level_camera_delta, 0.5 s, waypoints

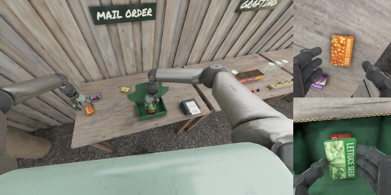R 37 691 408, -1 100 0, -97 -1 -25, 50, tips 0 -34 145, 23 33 147, 0 33 147, -23 33 147. L -504 707 403, 0 100 0, -83 0 -56, 77, tips 0 48 145, 23 -46 147, 0 -47 147, -23 -46 147. Base. Head -6 55. Camera 781, 0 82 57, 100 0 0

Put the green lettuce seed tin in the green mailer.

R496550500500500501485t500515497i500492499m500492499r500491499 L501500500500500500501t500500500i500500500m500500500r500500500 B500500500
